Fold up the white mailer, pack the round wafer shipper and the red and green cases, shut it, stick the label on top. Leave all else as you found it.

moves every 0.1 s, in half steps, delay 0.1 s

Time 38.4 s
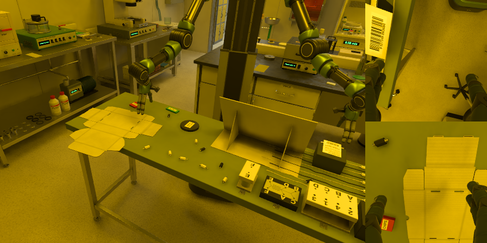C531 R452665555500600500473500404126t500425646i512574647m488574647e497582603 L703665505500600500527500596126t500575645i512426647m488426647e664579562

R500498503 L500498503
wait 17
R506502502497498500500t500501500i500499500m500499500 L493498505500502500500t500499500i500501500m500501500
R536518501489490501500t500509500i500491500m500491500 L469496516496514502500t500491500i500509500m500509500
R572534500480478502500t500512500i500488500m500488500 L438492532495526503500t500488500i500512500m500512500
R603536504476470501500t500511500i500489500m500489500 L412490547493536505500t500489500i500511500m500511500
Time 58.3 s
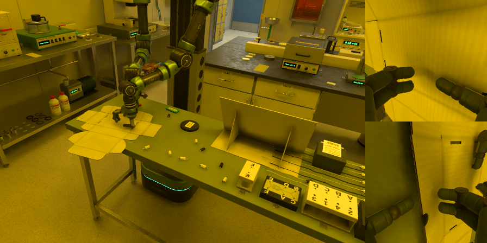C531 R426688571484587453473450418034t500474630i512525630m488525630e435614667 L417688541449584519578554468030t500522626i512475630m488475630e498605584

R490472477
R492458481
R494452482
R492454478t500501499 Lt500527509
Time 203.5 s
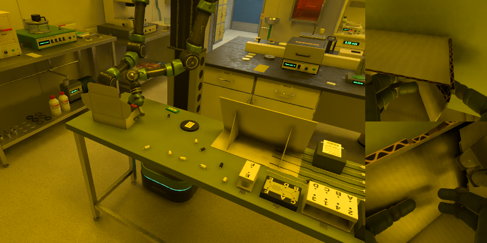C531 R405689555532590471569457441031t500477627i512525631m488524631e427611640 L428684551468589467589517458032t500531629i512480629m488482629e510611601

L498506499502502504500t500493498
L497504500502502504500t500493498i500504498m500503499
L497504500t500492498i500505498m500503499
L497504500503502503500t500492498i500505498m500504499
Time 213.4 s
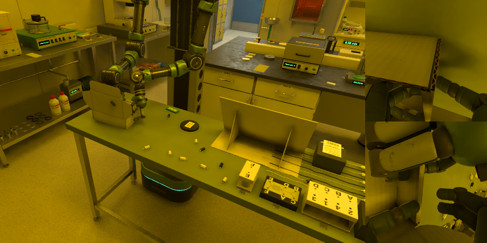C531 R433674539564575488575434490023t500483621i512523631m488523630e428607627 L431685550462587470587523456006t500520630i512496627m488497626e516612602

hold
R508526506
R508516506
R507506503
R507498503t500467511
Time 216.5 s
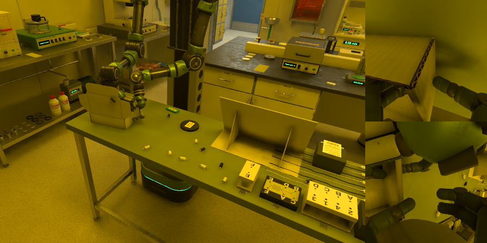C531 R435667538567574490573433489031t500476629i512523631m488523630e428607627 L430685550461588471587524456015t500518629i512485629m488486629e516612602

Li500499501m500499501
Li500498501m500498501
hold
Lm500498501
R499500502 Lt500495500i500504501m500504501
R495502503 Lm500504501
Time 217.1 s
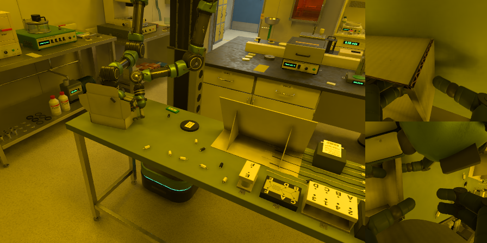C531 R435667538567574490573433489031t500476629i512523631m488523630e428607627 L430685550461588471587523456017t500518629i512484630m488484630e516613602

R492506504 L500498503t500495500
R495512503 Lt500495500i500505500m500505500
R497516503 Lt500500499i500501500m500505500
R499520504 Lt500501500m500505500
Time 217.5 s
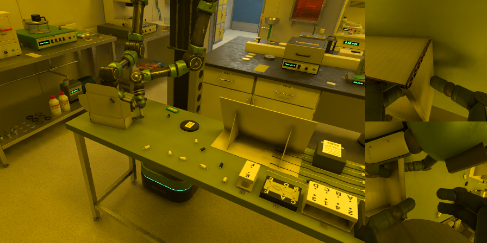C531 R434669538567574490573433489031t500476629i512523631m488523630e427607626 L430685551461588471587523456008t500513630i512488631m488489631e516613602

R499522504 L500500500t500496497i500503498m500502498
R499524504 Lt500491495i500506497m500504497
R499528504t500496502 Lt500487492i500509495m500506495
R501530506t500493504
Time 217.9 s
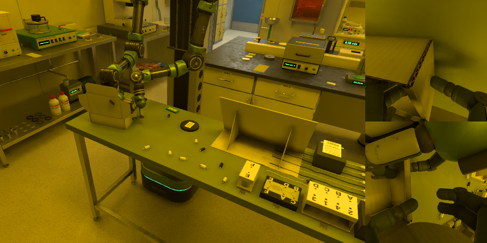C531 R433672539566574489573433489024t500482626i512523631m488523630e427607626 L430685551461588471587523456006t500513629i512489631m488490630e516612602

R503528505t500489506 Lt500489494
Rt500485508
Rt500481510
R506520505t500478511
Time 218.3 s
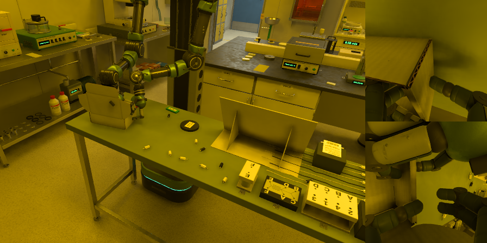C531 R432673539565575489574434490019t500487622i512523631m488523630e427607626 L430685550461588471587523456005t500512629i512489630m488490630e516612602

Rt500476512
Rt500473512
Rt500470513
Rt500467513
Rt500466512
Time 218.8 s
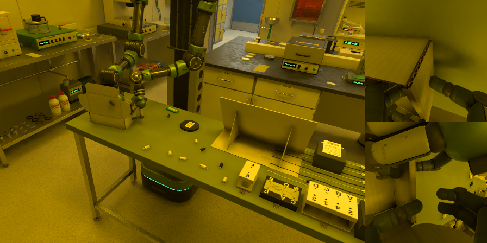C531 R432673539565575489574434490020t500486624i512523631m488523630e427607626 L430685550461587471587523456005t500512629i512489630m488490630e515612602

Rt500465511
Rt500465510
R505528507t500464510
R503530505t500464509
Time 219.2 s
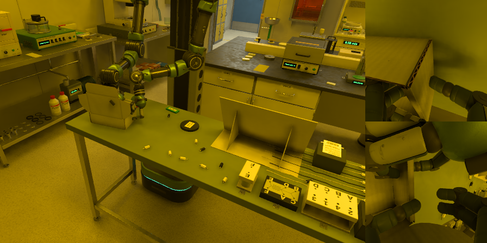C531 R433672539565575489575434489023t500483625i512523631m488523630e427607626 L430685550461587471587523456005t500511629i512489631m488490630e515612602

R502532507t500464509
R502534507
R502536507
R502536507
R504538508
R504538508
R504540508
Rt500463511
hold
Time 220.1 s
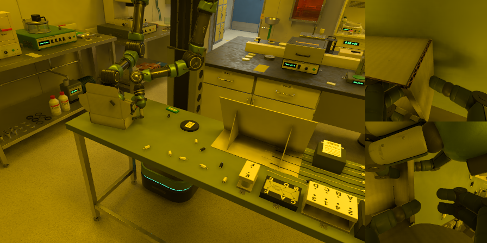C531 R433673539564576489575435490022t500485623i512523631m488523630e427607626 L430685551461587471587523456005t500511629i512489631m488490630e515612602

Rt500463511
hold
hold
L497502497
hold
hold
hold
L498502496
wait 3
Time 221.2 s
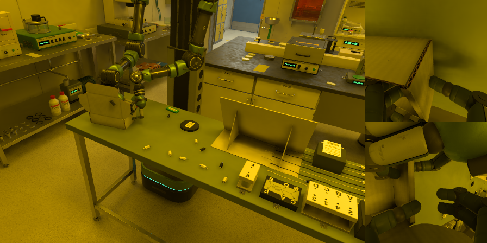C531 R433673539564576488575435490022t500485622i512523631m488523630e427607626 L430685550461587471587523456005t500511629i512489631m488490630e515612601

R505522507 Lt500493496i500507496
R505506504 L497502497t500497499i500503499m500503499
R503490503t500464511 Lt500501500i500499500m500499500
R497478503 Lt500502500i500498500m500498500
R484472507
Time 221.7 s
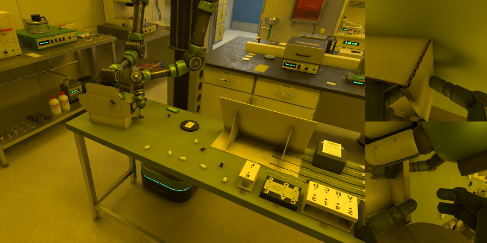C531 R433670538565575489575434489033t500473629i512523631m488523630e428607626 L430685550461587471587524456007t500512629i512487631m488489631e515612602

R466470516t500478504
R445472530t500490502
R430472541t500516497 L503498500500502500500t500501501i500505500m500504500
R422480552t500521495 L513496493500512500500m500505500
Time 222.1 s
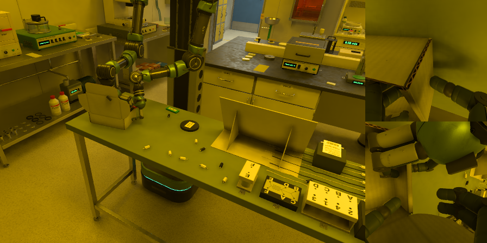C531 R426665541566574490573433489053t500453634i512523631m488523630e425608629 L429686550461588471587523456009t500513629i512486631m488488630e515613602

R423488551500502500500t500519496 L524496480500522500500i500501500m500502500
R455494530500512500500t500510497 L530498470500530500500t500494497i500502498m500502498
R493498505500522500500 L528498466499532502500t500489493i500505495m500504496
R519500490500530500500t500502499 L520498475497522500500t500486490i500509493m500508494
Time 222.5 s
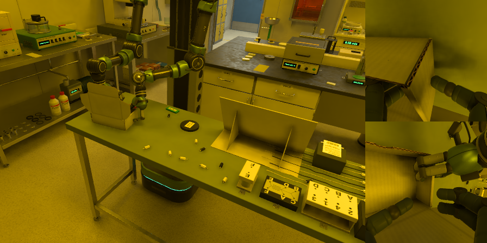C531 R415662548566574487572432486032t500474630i512523631m488523630e424609634 L433685546458588477580524445007t500513629i512488631m488490630e520613602

R527502486500530500500 Lt500489492i500510494
R519500490500522500500t500501500 Lt500489494i500510495m500509496
Lm500509496
hold
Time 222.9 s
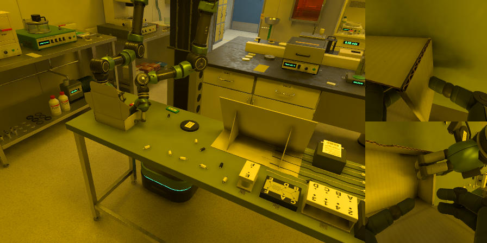C531 R418662546563574476569433475031t500475629i512523631m488523630e425610636 L435685544456588479576523439004t500511627i512489630m488490630e522613603

hold
hold
hold
L502500501
R502500504
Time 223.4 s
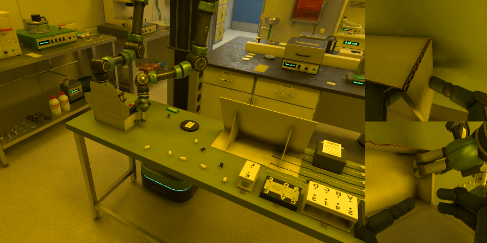C531 R418663546563574476569432474031t500476629i512523631m488523630e425610636 L435685544457588479576523439004t500511628i512489630m488490630e522613603

hold
hold
hold
R490514500499512507500 Lt500491494
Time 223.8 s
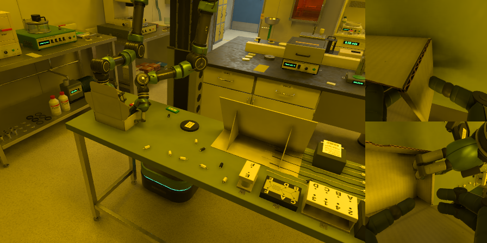C531 R418663546563574476569432474031t500476629i512523631m488523630e426610636 L435685544457588479576523439004t500511628i512489630m488490630e522613603

R480530499497526513500 Lt500492496i500508497m500507496
R474544500496536517500 Lt500493496i500507497
R472548503496540517500t500499500i500501500m500501500 Lt500494497i500506497m500506497
R474550510496540517500 Li500506497
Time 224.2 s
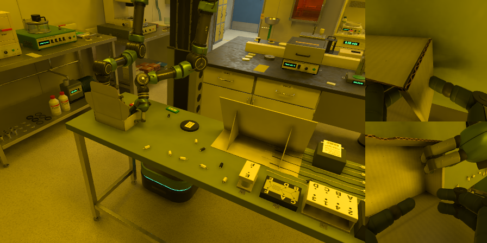C531 R414670545551578464569438462031t500476629i512523631m488523630e427611640 L435685544457588479576523439005t500511628i512489630m488490630e522613603

R477550515496540517500 Lt500494497m500505497
R483546525496536520500 Lt500495497i500505497
R488538534495532522500
R496524546495528522500
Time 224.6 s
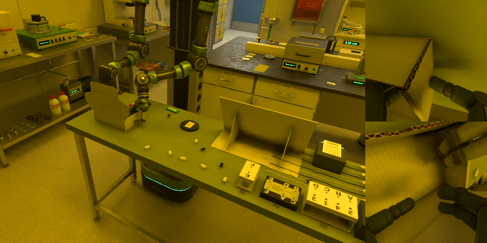C531 R410678549532582453566445448033t500475629i512524631m488524630e430613648 L435685544457588479576523439005t500512628i512489630m488490630e522613603

R502516551496522520500
R505524538497514513500 Li500505498
R505538519 Lt500495498
R504546508
